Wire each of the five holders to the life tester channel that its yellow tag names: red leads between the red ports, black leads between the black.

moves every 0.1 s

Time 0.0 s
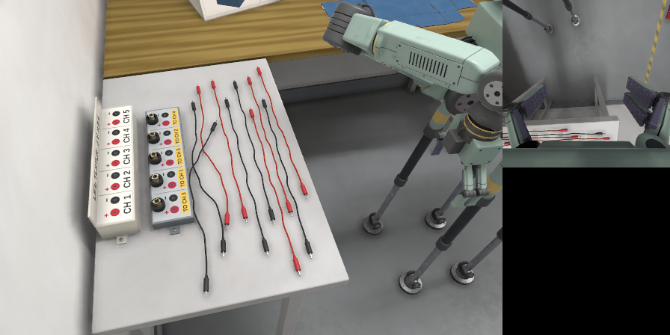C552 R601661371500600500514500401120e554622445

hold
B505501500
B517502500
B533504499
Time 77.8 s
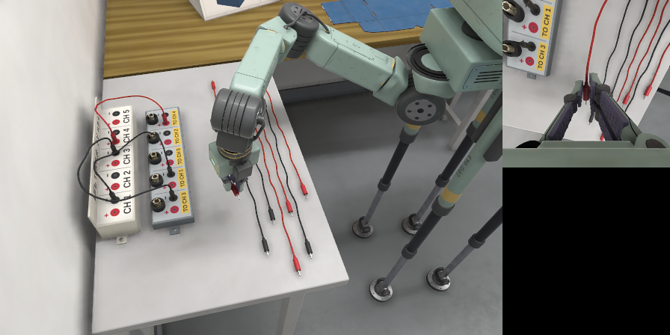C552 R488666373490598517586500551010e522625448

R470465509513478509500
R467471510512479509500
R462477512511479510500
R458482512511478512500
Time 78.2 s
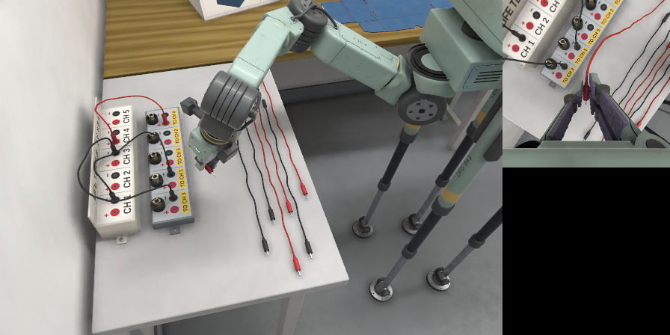C552 R473654377470591527566500575010e525618442

R455488512510478513500
R455493511508478514500e500502513
R454498511507478514500e495514520
R455503509506478514500e491525524
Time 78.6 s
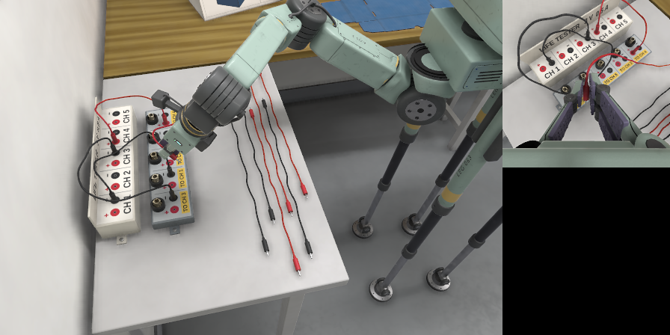C552 R454652382445580524539499592010e525619447

R457508506504478515500e491530526
R459512504503478516500e495526529
R462515501502478516500
R467518497501479515500
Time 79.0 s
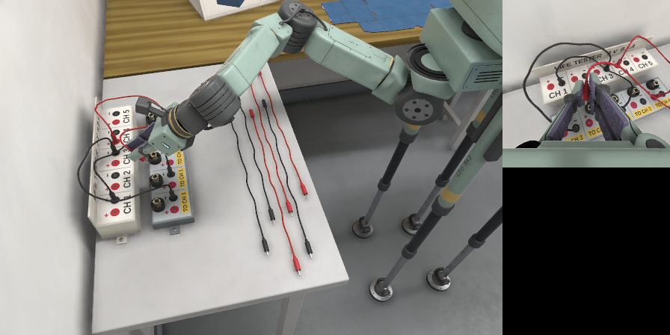C552 R437656383424565507509500600010e523629458

R471522493500479515500
R475523490499479514500
R477521489498482512500
R478518489498487509500e499516509
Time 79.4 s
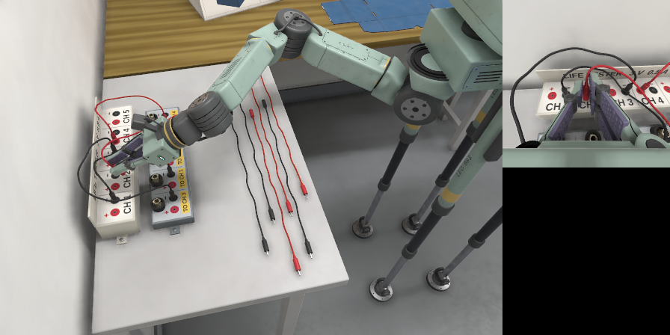C552 R426665379415550486483499599010e523639467

R480513491498493505500e497508498
R483507493e496506493
R487505496499498501500e497505495
R492503497
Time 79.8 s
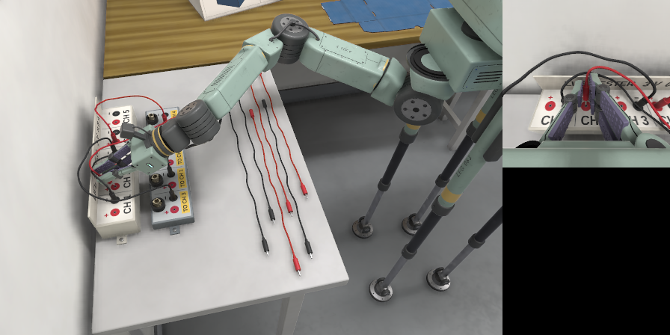C552 R420668377414547481478499598010e521642465

R496501500
R499500499
hold
hold
